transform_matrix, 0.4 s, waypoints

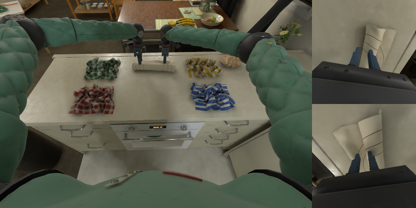R 960 -69 970, 0 0 -100, -100 10 0, 24. L 911 112 1000, 0 0 -100, 100 -10 0, 24. Base. Head 0 55. Camera 134 0 1582, 57 0 -82, 0 -100 0
right matrix: -0.096 -0.995 0.002 0.960 -0.995 0.096 -0.001 -0.069 0.001 -0.002 -1.000 0.970; gripper: 0.024
left matrix: 0.097 0.995 -0.003 0.911 0.995 -0.097 0.000 0.112 -0.001 -0.003 -1.000 1.000; gripper: 0.024
base: 0.000 0.000 0.000
head: -0.002 0.959

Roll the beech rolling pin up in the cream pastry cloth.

right matrix: -0.096 -0.995 0.006 0.961 -0.995 0.096 -0.001 -0.069 0.001 -0.006 -1.000 0.969
left matrix: 0.088 0.996 -0.003 0.910 0.996 -0.088 -0.001 0.109 -0.001 -0.003 -1.000 0.995
